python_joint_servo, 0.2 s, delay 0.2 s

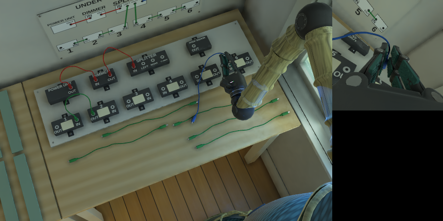R joints 98 25 15 112 -4 102 128, 751 -334 124, 95 -31 0, -26 -80 54, 11. Torso joints 774. Camera 224 287 1571, 30 -19 -94, -53 -85 0
arm.servo_j([1.716, 0.434, 0.266, 1.950, -0.072, 1.786, 2.226])
arm.gripper.move(0.011)
torso.move(0.774)

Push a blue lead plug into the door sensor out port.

arm.servo_j([1.641, 0.456, 0.498, 1.774, -0.045, 1.659, 2.453])
arm.gripper.move(0.000)
torso.move(0.773)
